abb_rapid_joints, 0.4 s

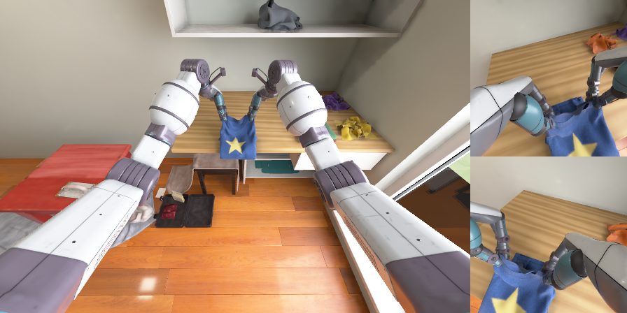R joints 86 13 -25 70 40 -93 32, 921 -81 919, -28 35 -89, 95 1 -30, 0, tips 21 47 154, 32 62 155, 7 62 154. L joints 87 12 -28 70 40 -92 35, 920 53 921, -29 -34 -90, -95 1 30, 0, tips 21 -44 154, 29 -62 154, 5 -60 154. Torso joints 399. Base. Head 0 46. Camera 229 0 1350, 69 0 -72, 0 -100 0
T_ROB_R: MoveAbsJ [86.0,13.1,-25.3,70.4,40.1,-92.5,32.4], vmax, fine, tool0;
T_ROB_R: g_MoveTo 0.0;
T_ROB_R: Set_thumb [20.8,47.3,154.1];
T_ROB_R: Set_index [31.9,62.4,154.9];
T_ROB_R: Set_middle [6.9,62.2,153.7];
T_ROB_L: MoveAbsJ [87.2,12.1,-28.0,69.9,40.5,-92.1,34.5], vmax, fine, tool0;
T_ROB_L: g_MoveTo 0.0;
T_ROB_L: Set_thumb [20.9,-44.0,153.7];
T_ROB_L: Set_index [29.4,-61.5,154.5];
T_ROB_L: Set_middle [5.3,-59.7,154.0];
Set_torso [398.9];
Set_base [0.0,0.0,0.0];
Set_head [0.0,46.1];

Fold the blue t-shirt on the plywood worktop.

T_ROB_R: MoveAbsJ [88.1,11.6,-25.7,62.8,40.5,-91.3,30.0], vmax, fine, tool0;
T_ROB_R: Set_thumb [25.3,80.1,140.3];
T_ROB_R: Set_index [28.0,40.8,145.3];
T_ROB_R: Set_middle [7.1,53.8,149.1];
T_ROB_L: MoveAbsJ [89.0,10.6,-28.3,62.4,41.0,-90.9,32.0], vmax, fine, tool0;
T_ROB_L: Set_thumb [25.2,-75.6,140.9];
T_ROB_L: Set_index [28.7,-41.4,145.1];
T_ROB_L: Set_middle [6.6,-51.1,149.4];
Set_base [-0.1,0.0,0.0];
